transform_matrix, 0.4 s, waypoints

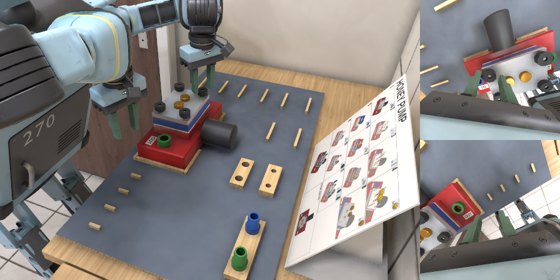R 266 44 155, 0 0 -100, -35 -94 0, 38. L 350 298 153, 0 0 -100, -55 -84 0, 39. Base. Camera 678 -472 626, -29 73 -62, 93 38 1
right matrix: 0.937 -0.350 0.000 0.266 -0.350 -0.937 -0.001 0.044 0.000 0.001 -1.000 0.155; gripper: 0.038
left matrix: 0.838 -0.546 0.002 0.350 -0.546 -0.838 0.004 0.298 -0.001 -0.005 -1.000 0.153; gripper: 0.039
base: 0.000 0.000 0.000

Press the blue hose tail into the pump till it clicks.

right matrix: 0.937 -0.350 0.000 0.266 -0.350 -0.937 -0.001 0.043 0.000 0.001 -1.000 0.155
left matrix: 0.867 -0.498 0.002 0.393 -0.498 -0.867 0.002 0.246 0.001 -0.003 -1.000 0.169
